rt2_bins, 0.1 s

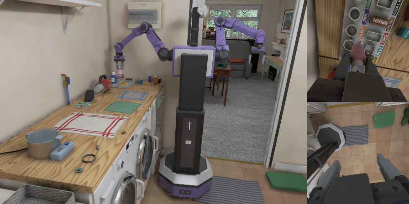R 76 -516 1210, 0 0 -100, 0 -100 0, 94. L 272 686 1076, 0 0 -100, -6 -100 0, 40. Base. Camera -1886 112 1509, 94 10 -33, 11 -99 1

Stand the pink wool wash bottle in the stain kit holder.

0 128 128 128 128 128 128 0 127 133 120 128 128 128 156 128 128 128
